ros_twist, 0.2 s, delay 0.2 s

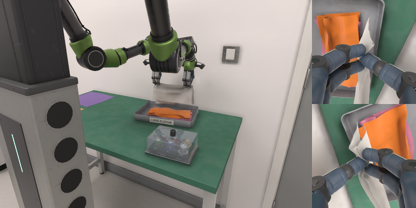R 672 -85 174, 0 0 -100, -100 -1 0, 0, tips 0 -6 142, 12 6 144, -12 7 145. L 625 95 174, 0 0 -100, 97 25 0, 0, tips 0 5 142, 12 -6 144, -12 -5 144. Base. Camera -348 -538 469, 78 52 -35, 55 -83 0

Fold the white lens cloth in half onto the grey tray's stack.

right_twist: {linear: {x: -0.005, y: -0.005, z: -0.040}, angular: {x: 0.00, y: 0.00, z: 0.00}}
right_gripper: {position: 0.000}
right_thumb: {thumb_x: 0.000, thumb_y: 0.000, thumb_z: 0.000}
right_index: {index_x: 0.000, index_y: 0.000, index_z: 0.000}
right_middle: {middle_x: 0.000, middle_y: 0.000, middle_z: 0.000}
left_twist: {linear: {x: -0.004, y: -0.001, z: -0.039}, angular: {x: 0.00, y: 0.00, z: 0.00}}
left_gripper: {position: 0.000}
left_thumb: {thumb_x: 0.000, thumb_y: 0.000, thumb_z: 0.000}
left_index: {index_x: 0.000, index_y: 0.000, index_z: 0.000}
left_middle: {middle_x: 0.000, middle_y: 0.000, middle_z: 0.000}
cmd_vel: {linear: {x: 0.000, y: 0.000}, angular: {z: 0.00}}
